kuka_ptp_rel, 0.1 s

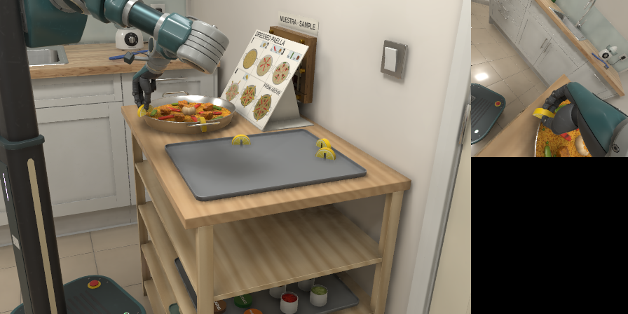R joints 46 63 -81 136 64 -48 -15, 283 -56 84, -1 0 -100, 8 100 0, 10, tips 15 34 124, 24 58 125, 6 58 126, -10 41 58, -21 41 52. Torso joints 804. Base. Camera -540 -1327 519, 64 66 -38, 72 -69 1

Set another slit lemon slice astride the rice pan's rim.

PTP_REL {A1 -0.22, A2 -0.06, A3 -0.11, A4 -0.28, A5 -0.16, A6 0.22, A7 -0.20}
GRIP(0.0)
